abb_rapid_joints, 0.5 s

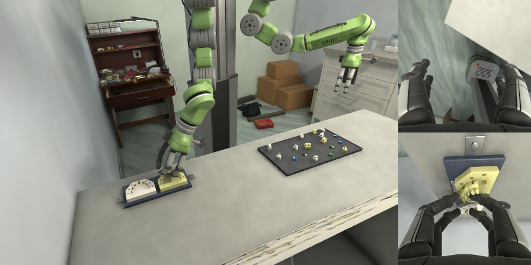R joints 39 -15 30 88 116 109 117, 309 -540 52, -15 -50 -85, 97 -26 -1, 18, tips 18 -17 146, 18 17 146, -18 16 146, -18 -16 146. L joints 30 -30 77 60 53 -138 126, 399 380 122, 0 0 -100, 23 -97 0, 126, tips 18 74 147, 18 -74 147, -18 -74 147, -18 74 147. Torso joints 820. Base. Camera 843 -742 504, -73 47 -50, 57 81 -7
T_ROB_R: MoveAbsJ [39.3,-14.9,30.5,87.8,116.0,109.2,117.0], vmax, fine, tool0;
T_ROB_R: g_MoveTo 17.7;
T_ROB_R: Set_thumb [18.4,-16.9,146.5];
T_ROB_R: Set_index [18.4,16.8,146.2];
T_ROB_R: Set_middle [-18.4,16.1,146.1];
T_ROB_R: Set_ring [-18.4,-16.0,146.2];
T_ROB_L: MoveAbsJ [29.8,-29.6,77.3,60.5,52.6,-138.3,126.1], vmax, fine, tool0;
T_ROB_L: g_MoveTo 126.1;
T_ROB_L: Set_thumb [18.4,74.0,146.6];
T_ROB_L: Set_index [18.4,-74.1,146.5];
T_ROB_L: Set_middle [-18.4,-74.1,146.5];
T_ROB_L: Set_ring [-18.4,74.1,146.5];
Set_torso [819.9];
Set_base [0.0,0.0,0.0];

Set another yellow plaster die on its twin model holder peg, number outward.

T_ROB_R: MoveAbsJ [37.2,-17.0,35.0,90.4,111.9,116.9,111.2], vmax, fine, tool0;
T_ROB_R: g_MoveTo 18.2;
T_ROB_R: Set_thumb [18.4,-16.8,146.5];
T_ROB_R: Set_index [18.4,17.0,146.2];
T_ROB_R: Set_middle [-18.4,16.4,146.1];
T_ROB_R: Set_ring [-18.4,-16.7,146.5];
Set_base [0.1,0.0,0.0];
